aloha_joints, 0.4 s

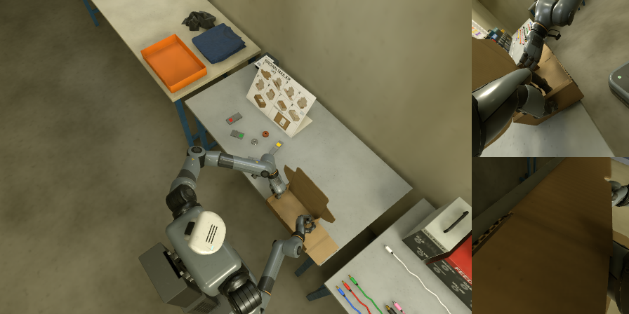R joints -7 15 -30 99 -19 -13 -50, 581 -124 853, 91 -27 -32, 27 96 -2, 0, tips 16 35 108, 24 50 110, 6 45 63, -14 43 56. L joints 40 52 -53 101 89 -58 -48, 521 106 860, 1 0 -100, -2 100 0, 0, tips 20 -40 123, 25 -60 122, 6 -40 64, -13 -37 60. Torso joints 700. Base. Camera 24 -288 2438, 26 39 -88, 80 -59 -3
[0.697, 0.911, -0.923, 1.762, 1.559, -1.013, -0.832, 0.00, 0.020, -0.040, 0.123, 0.025, -0.060, 0.122, 0.006, -0.040, 0.064, -0.013, -0.037, 0.060, -0.120, 0.270, -0.515, 1.727, -0.325, -0.227, -0.865, 0.00, 0.016, 0.035, 0.108, 0.024, 0.050, 0.110, 0.006, 0.045, 0.063, -0.014, 0.043, 0.056, 0.700, 0.000, 0.000, 0.000]

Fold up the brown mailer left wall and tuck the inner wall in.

[0.694, 0.883, -0.936, 1.720, 1.560, -1.006, -0.856, 0.00, 0.022, -0.058, 0.116, 0.024, -0.053, 0.120, 0.006, -0.040, 0.066, -0.013, -0.037, 0.060, -0.135, 0.216, -0.487, 1.688, -0.368, -0.175, -0.889, 0.00, 0.020, 0.054, 0.097, 0.023, 0.033, 0.096, 0.006, 0.045, 0.064, -0.013, 0.043, 0.056, 0.698, 0.000, 0.000, 0.000]
